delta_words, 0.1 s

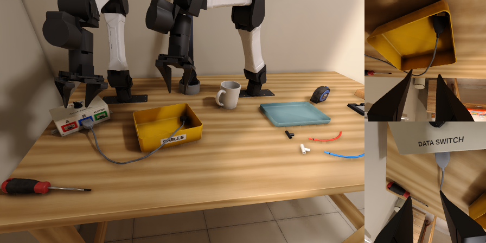R -306 280 467, -10 91 -40, 70 35 63, 52. L -10 260 524, -9 89 -45, 98 -1 -20, 46. Camera 407, 1 59 81, 100 -2 0

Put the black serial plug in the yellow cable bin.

R tipaway 0 L right 8 up 6 away 6 tipaway 1 tipright 1
